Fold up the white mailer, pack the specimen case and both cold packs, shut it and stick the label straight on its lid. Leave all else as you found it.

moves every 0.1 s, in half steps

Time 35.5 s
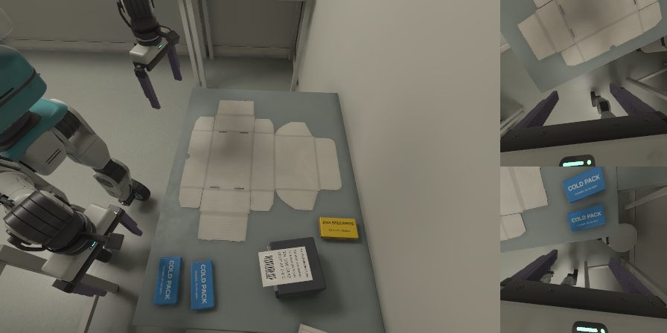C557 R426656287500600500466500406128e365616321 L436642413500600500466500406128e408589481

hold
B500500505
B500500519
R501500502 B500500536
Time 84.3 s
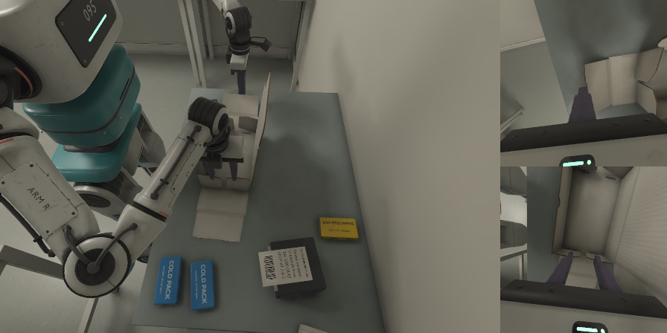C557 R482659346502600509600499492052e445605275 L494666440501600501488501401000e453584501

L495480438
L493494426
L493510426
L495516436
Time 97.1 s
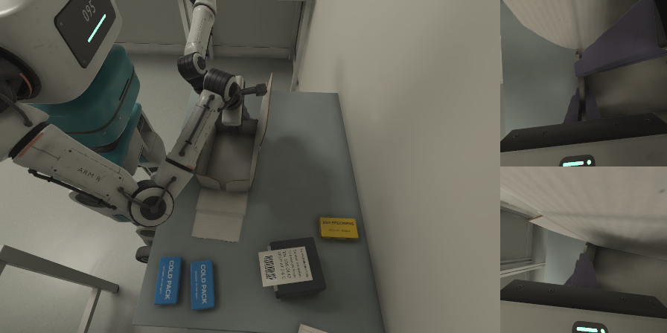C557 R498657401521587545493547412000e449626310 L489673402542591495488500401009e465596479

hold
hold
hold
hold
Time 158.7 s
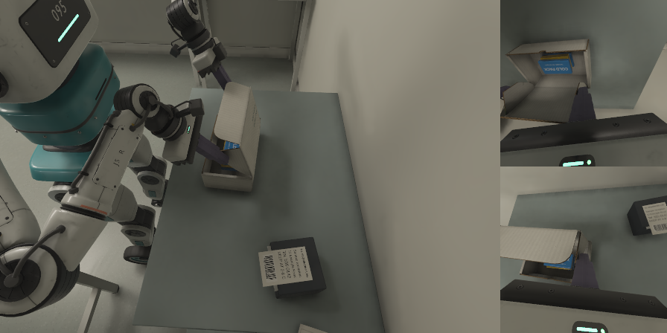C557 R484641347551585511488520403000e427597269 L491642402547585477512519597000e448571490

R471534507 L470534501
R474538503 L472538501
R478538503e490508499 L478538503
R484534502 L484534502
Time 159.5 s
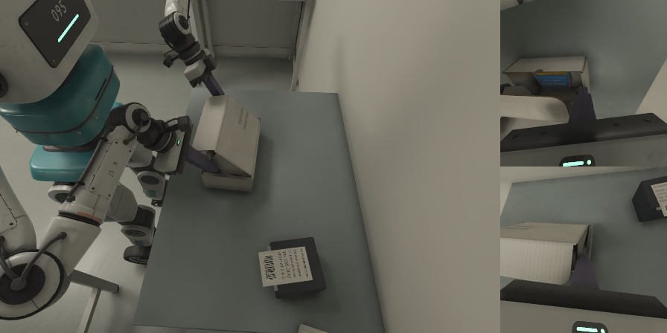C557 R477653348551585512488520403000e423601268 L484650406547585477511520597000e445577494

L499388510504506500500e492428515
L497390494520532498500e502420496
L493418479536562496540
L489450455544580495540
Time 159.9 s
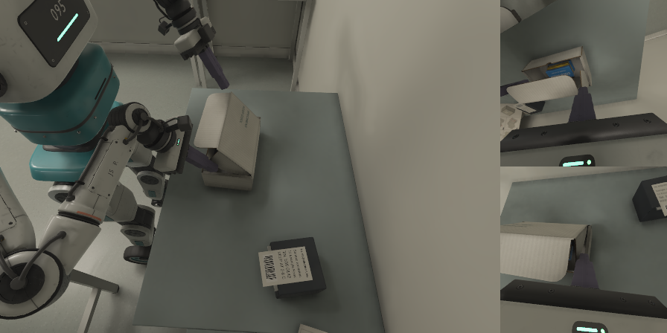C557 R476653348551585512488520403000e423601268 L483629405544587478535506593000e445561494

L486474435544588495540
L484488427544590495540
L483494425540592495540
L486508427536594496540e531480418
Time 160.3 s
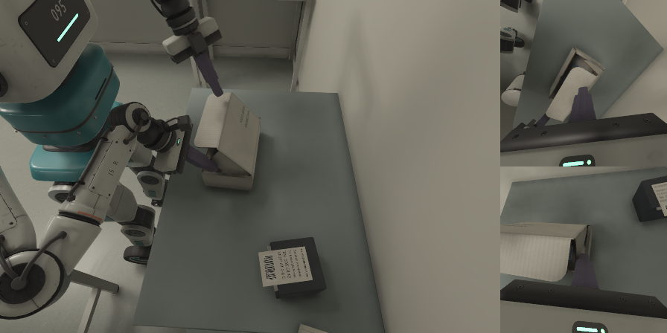C557 R476653348551585512488520403000e423601268 L479625390532593481585480548000e454553477

L488520431532592496540
L491526441524570497540
L495528454514544498540
L497518476506522499540
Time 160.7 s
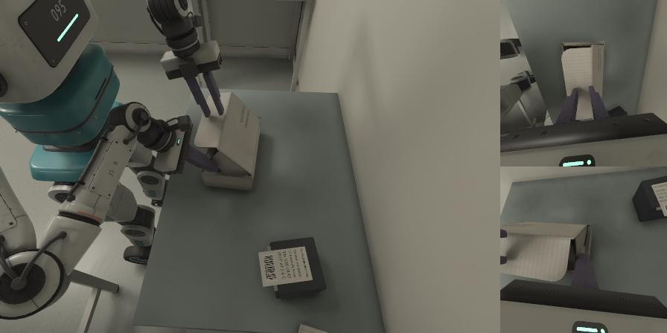C557 R477653348551585512488520403000e423601268 L477630376524596484596474494038e459553461

L499506492500508500522
L500500500
hold
hold
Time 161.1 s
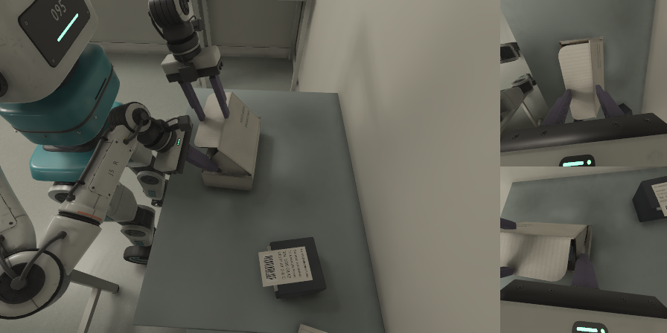C557 R477653348551585512488520403000e423601268 L477630376524596483596474490060e459554461

hold
R498498486 L508500503
R505494473500500502500 L517500508
R542494465504498514500 L513500507
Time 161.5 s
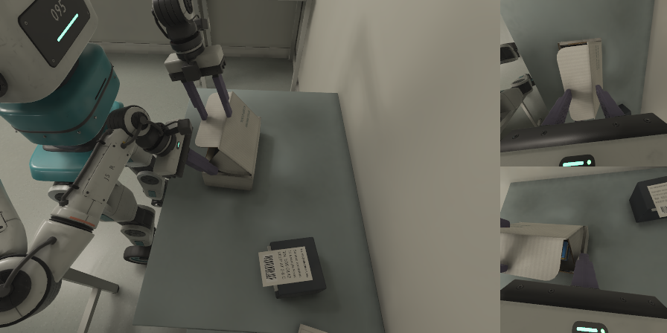C557 R478652345549586512488520403000e421599266 L479630376524596483596474490060e459554462

R585496466509494523500
R606494478511492527500
R608496494511492529500
R603502516511494529500
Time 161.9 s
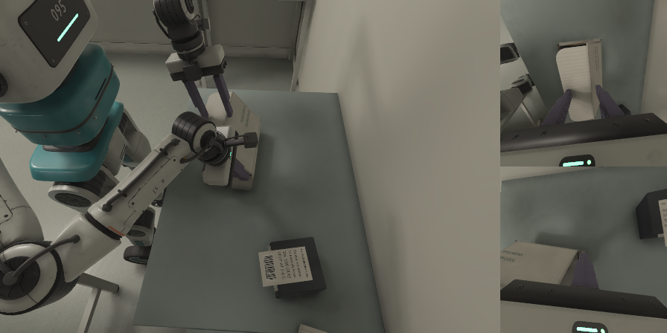C557 R501651341529593522488526404000e428595269 L479630377524596483596474490060e459554462

R591508540511494527500
R561516573509494527500
R531522597509494527500
R514532605509492527500
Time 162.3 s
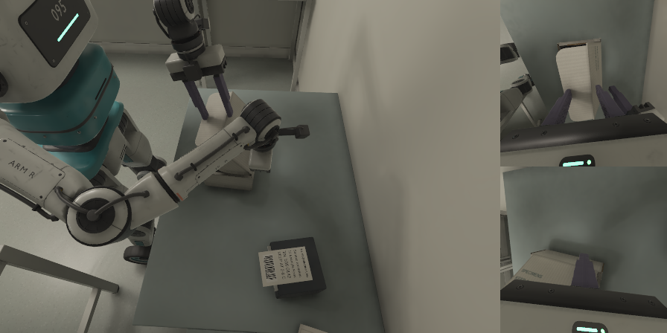C557 R513655358507595531487531406000e445596291 L479630377524596483596474490060e459554462

R505540598509494525500 L500502500
R497544575507496521500 L500508500
R489540548504496516500 L500514500
R487526524503498508500 L500520500
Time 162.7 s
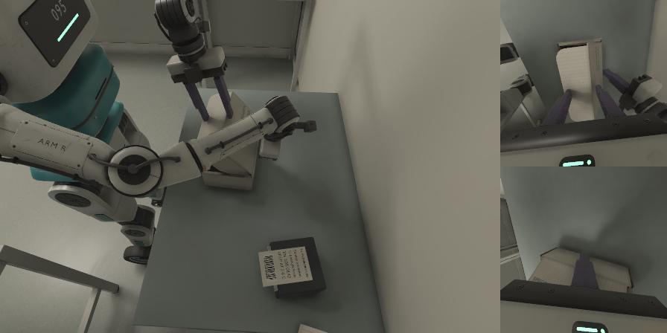C557 R512663372492593535486534407000e452598311 L480632377524596483596474490060e459555462

R485510508 L500524498
R490502499 L502532498
L504540500
L506542499
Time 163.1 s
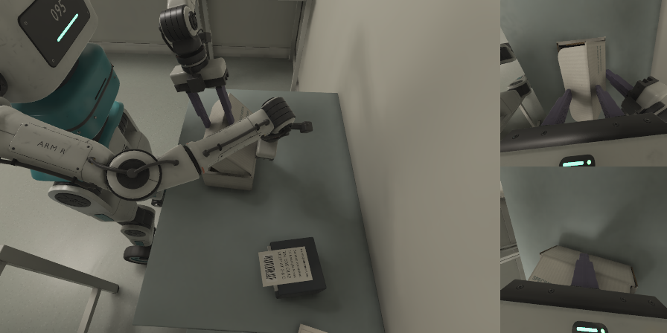C557 R509664373491593536486534407000e451599310 L480640376524596483596475490060e460559461

L508538499
L512534499
L514530498
L512526499
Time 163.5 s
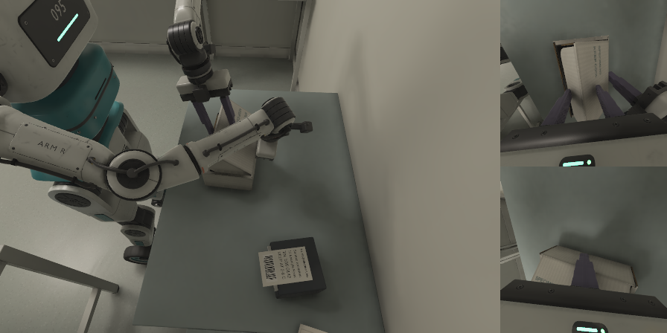C557 R509664373491593536486534407000e451599310 L482647376523596483596475490061e460563460

L506522501
L500520502
L498520502500500498497
L494518501500500500508
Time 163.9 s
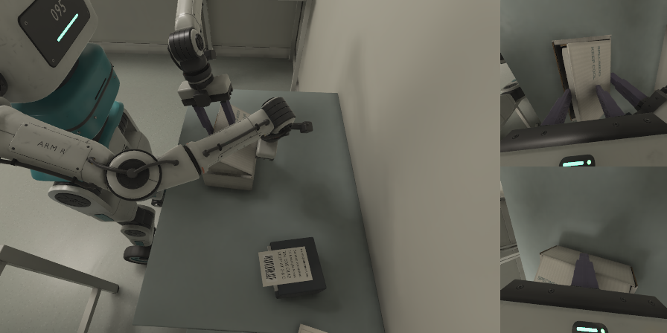C557 R510664373491593535486534407000e451599310 L482650376525595483596473490061e461565460

L490516501
L490512501500500502490
L494506501
hold
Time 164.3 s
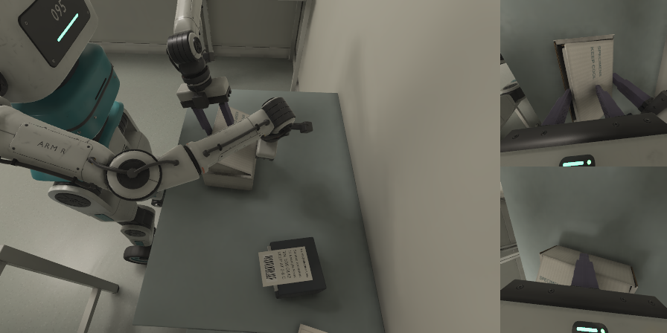C557 R509664373491593536486534407000e451599310 L481652376525595483596473490060e461566460

hold
L496502500500500502505
hold
hold
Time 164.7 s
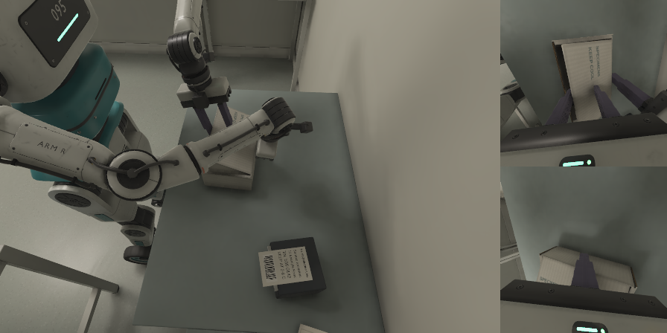C557 R509664373491593536486534407000e451599310 L481652376525595483596473490052e461566460

hold
hold
hold
hold
L486506502500500502524e500494498
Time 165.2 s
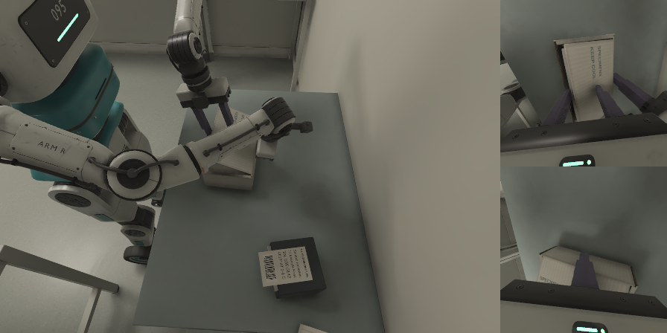C557 R509664373491593536486534407000e451599310 L481652376525595483596474490061e461566460

R502498500e504492498 L474512503
R510494499 L480514502
R518488496 L488518501
R513462490 L492524501
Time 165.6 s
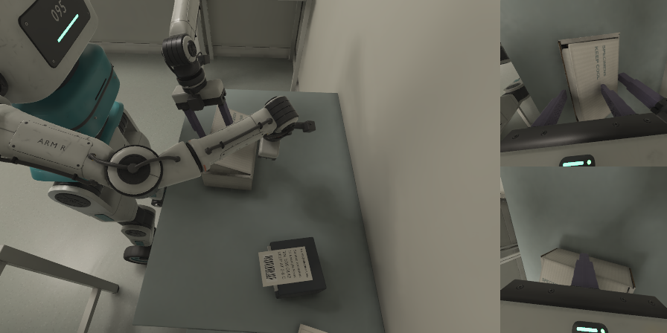C557 R511663373491593536486534407000e452597311 L477654377525595483596474490085e461566459

R504438479 L492526501
R493438460 L494524501
R486450445 L496522500
R478466434 L498522500
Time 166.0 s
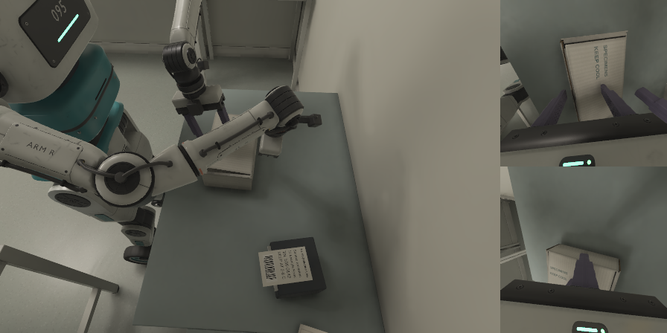C557 R510650365492593535486534407000e452593303 L476659377524595483596474490085e461569459

R476478430 L498522500
R479486438
R485490455
R491496477
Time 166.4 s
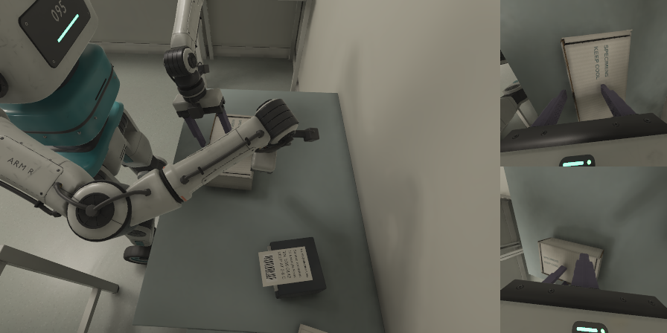C557 R506646353492593536486534407000e447593291 L476661377524596483596474490085e461571459

hold
hold
hold
hold
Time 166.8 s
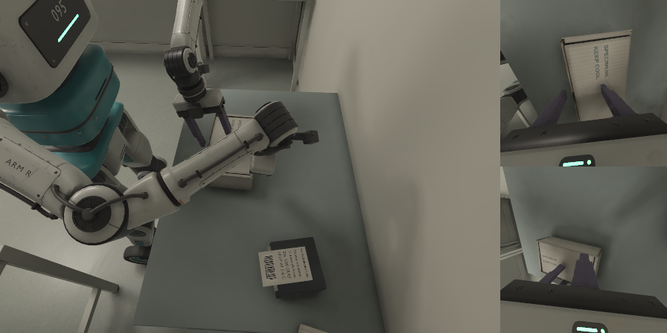C557 R506646351491593536486534407000e446593291 L476661377524596483596474490085e461571459

R497500470500500500530e492492479 L500476500
R491500441500496496500 L500452504500500502460
R487498423495480472500 L512448517498500504460
R487500419488460447500 L526458537497500508460
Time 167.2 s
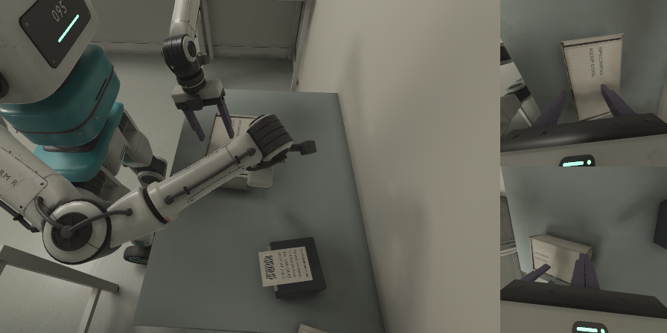C557 R504646340497594534495533406011e441592281 L477654378523596483596475490085e460566462

R486500417479450438500 L543458559497500512500
R487498419473450437500 L557454576496500515460
R487498419469450439500 L564462585496502517464
R485498419463450444500 L565474589496502517500
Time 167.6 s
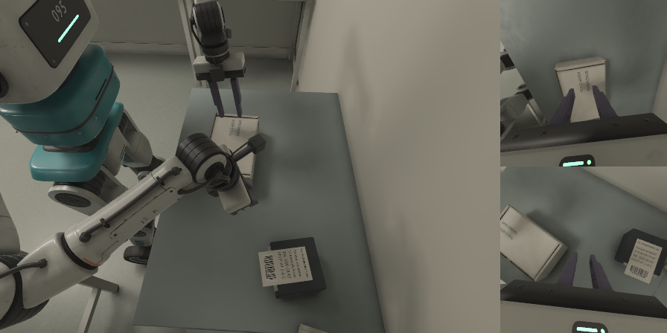C557 R501646322533592520542505409030e420590262 L489644394512597480598485490045e455564477

R487500419456452447500 L565482591496502517500
R487500419450456447500 L565484589496502517500
R487500419444460450500 L555488572498500514500
R487498419440462455500 L540492554499500510500
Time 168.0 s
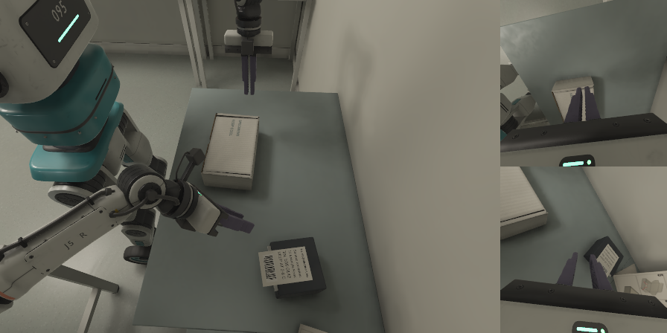C557 R498646303563577504561453436030e399584251 L502641413500597476599498490007e452566484

R487498421439466459500 L521496528
R489500423437472461500 L505498509500500500500
R496514432436478465500 L500500500
R505530441434482467500
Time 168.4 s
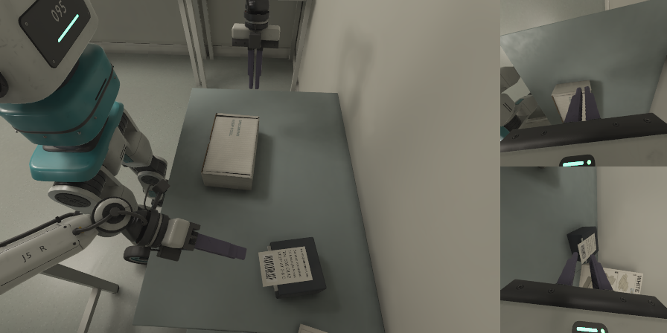C557 R495647287583554489552416482030e388580249 L504640416498597475599500490007e452567484

R516544462451486476500
R523554487479494488500
R518542498
R508520501
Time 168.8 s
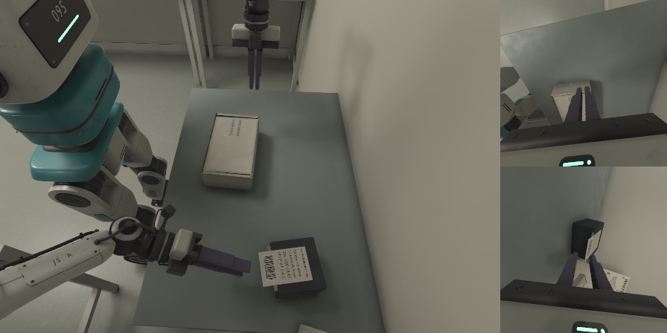C557 R499657282590541484542410504030e392589251 L505640416498597476600500490007e452567484

hold
hold
hold
hold
R504498500
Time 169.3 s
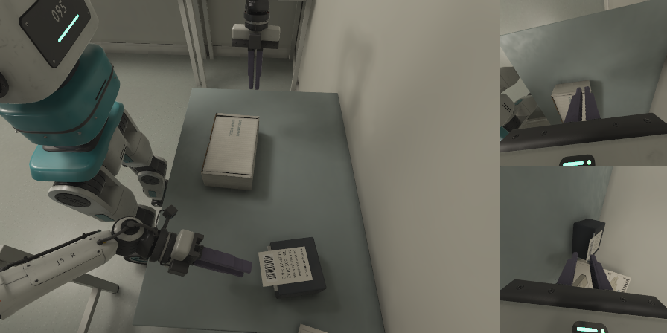C557 R499658282590541483543410504030e392589251 L505640416498597476599500490007e452567484

R520498502500498498500e515504504
R539500506e525510507
R545500507500498500500
R539498506500500502470
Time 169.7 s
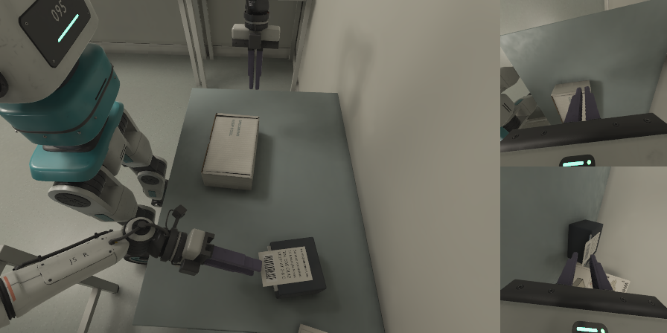C557 R506658283590541484542409505030e396591252 L505640416498597476600500490007e452566484

R527492503
R512492503
R504496502
hold
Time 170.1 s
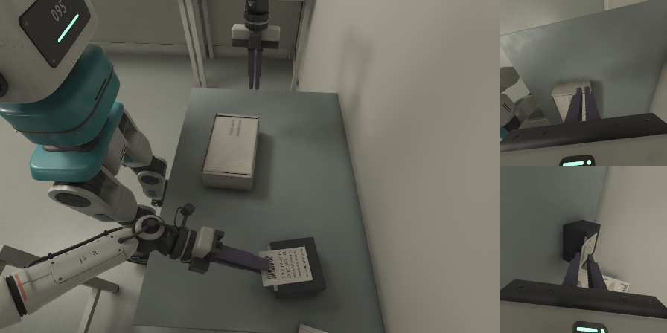C557 R510657284590541484542410504007e398592253 L505640416498597476599500490007e452566484

R500500500
hold
hold
hold
hold
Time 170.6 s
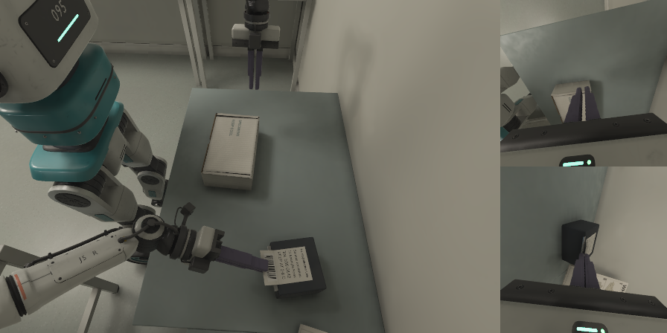C557 R510656284590540484542409505000e398592253 L505640416498597476599500490007e452566484

R498494500
R498480500
R498460500
R498446500
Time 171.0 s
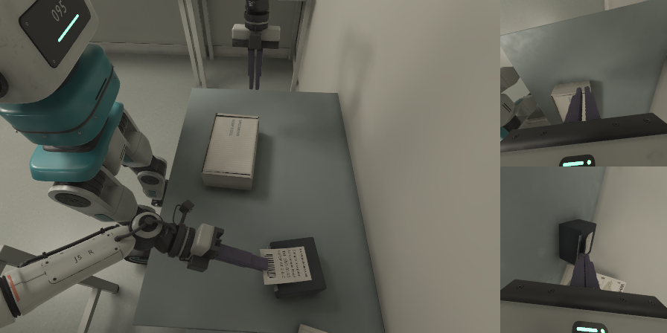C557 R510651284590541484542410504000e397590252 L505640416498597476599500490007e452566484

R500426500
R499414508
R490426535
R481448565
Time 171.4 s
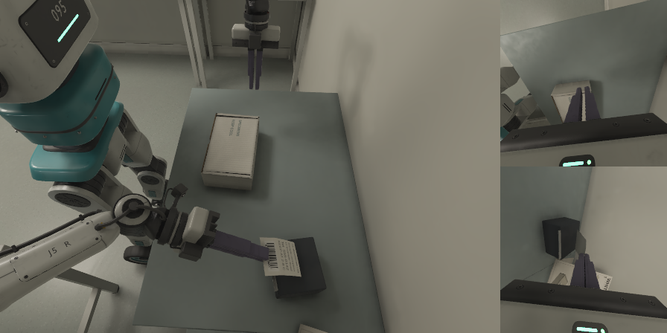C557 R509635287590541484543410504000e395583250 L505640416498597476599500490007e452566484

R475474583500502500500
R472492592500504500500
R471500596500506502500e566552535
R471500596500508504500
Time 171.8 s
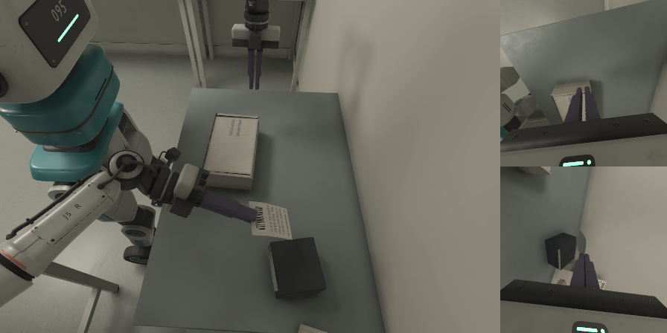C557 R503632307589542482543410503000e405592255 L505640416498597476600500490007e452566484

R473498596498510504500
R471502594498510504500
R471502594500510504500
R472500590500510504500
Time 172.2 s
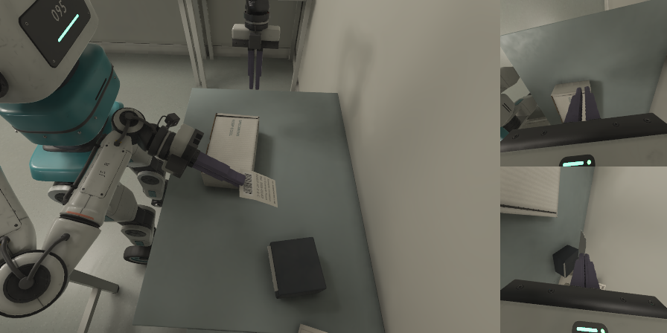C557 R496631328586545476546411500000e423606271 L505640416498597476600500490007e452566484

R477500577500508502500
R481500563500506502500e547526575
R483500558500504502500e515550579
R483498564500504502500e462610607
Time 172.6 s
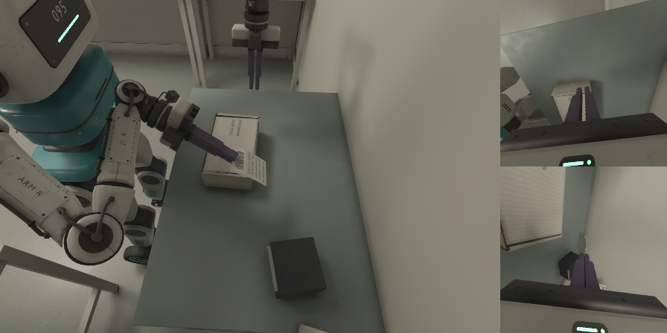C557 R492631344584546472548412498000e432617290 L505640416498597476600500490007e452566484

R478500567500508502500e427630635
R476502567498510502500e430598639
R475506577498508502500e445560633
R474512586498506500500e454536620
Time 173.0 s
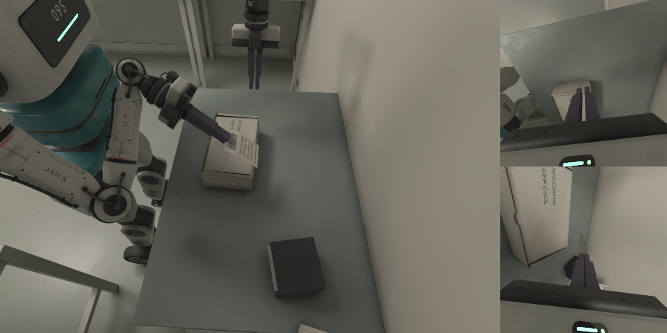C557 R486632359581549467550414495000e418638319 L505640416498597476599500490007e452566484

R478520571e456524586
R485526548e457516549
R493520523e474510521
Re493502505
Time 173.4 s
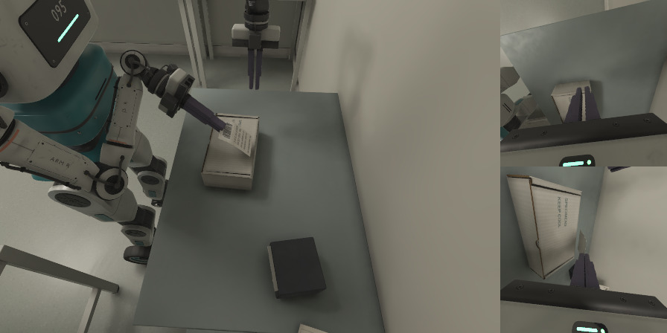C557 R483636370580548465550414495000e410642333 L505640416498597476599500490007e452566484

hold
hold
R500500500
hold
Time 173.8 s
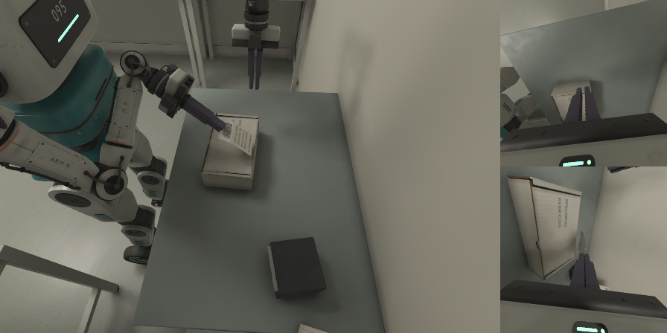C557 R483636371580548465550413495000e410642332 L505640416498597476599500490007e452566484

hold
R498520502e480506502 L497504474502500500500
R494536503e470510497 L494506444
R488536501 L488510415504500500500
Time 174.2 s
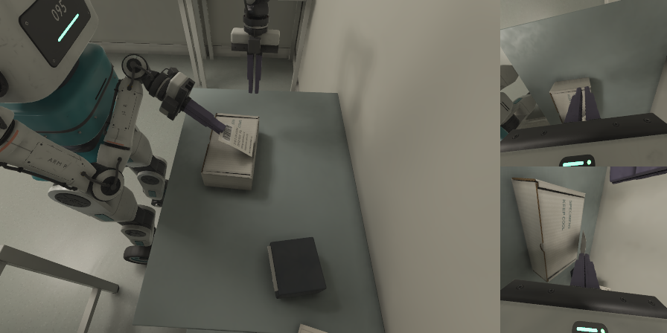C557 R482640371580548465550413495000e406643332 L504641410498597477599500490007e454566480

R484528502 L486512397504500500500e531494424
R484524502e497502488 L485512387504500500500
R484524502e498502486 L485514387504500500500
R486526502e493504491 L481526391504500500500
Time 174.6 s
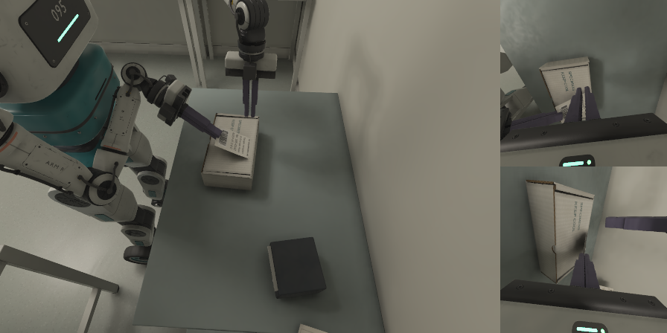C557 R479646372581548465549413495000e404644329 L501644387498598480599500490007e460566462

R488526501 L478538400504500500500
R490526501 L479542424
R492526501e499500488 L484542449502500498500
R496516500e507498491 L491538477
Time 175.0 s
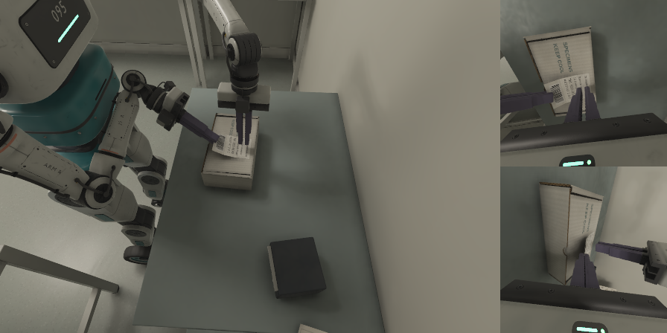C557 R477652372581548465549413495000e402645327 L496652370498599483599500490007e462571445

Re504498498 L497532492
R500500500 L502524500
R500500500500500500512 L502518502
L500512502
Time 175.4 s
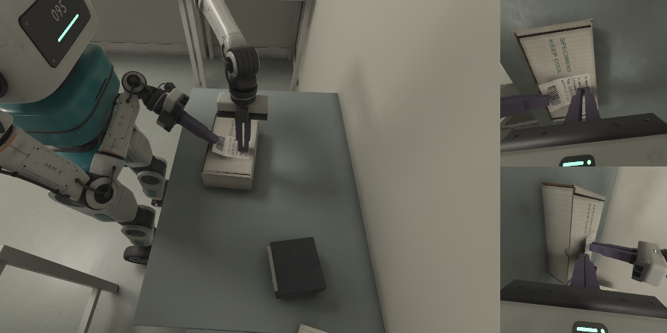C557 R476653372580548465550413495000e403645327 L496658369498599483599500490007e462573444

hold
L500508502
R498498500500500504500
R486490502501500512500e515496506
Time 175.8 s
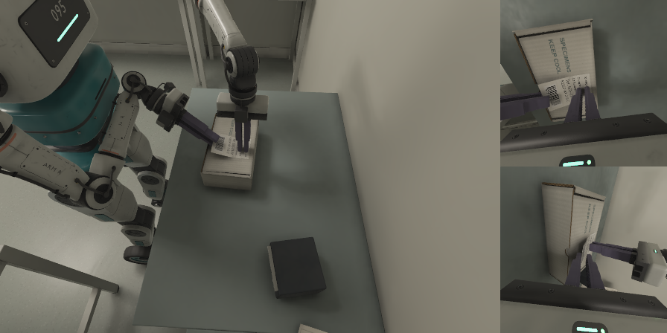C557 R476652372580549465550414495012e403645327 L496658369499599483599500490007e462573444

R476480501502498520500e525492509
R479470494502484518500e511496489
R488468483500468514500e491502457 L500504500
R493470460499456512500e475504420 L496492500
